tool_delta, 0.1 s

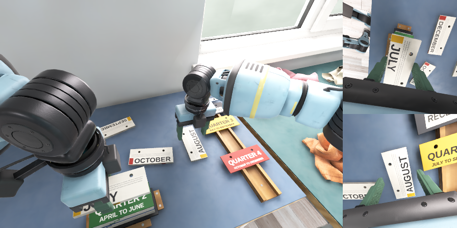R 69 439 360, -1 100 0, 96 1 27, 75. L -128 330 130, 0 100 1, -32 -1 95, 56. Base. Head 0 44. Camera 1239, 0 69 72, 100 0 0

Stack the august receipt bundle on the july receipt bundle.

L500500502500500500493 B500500500
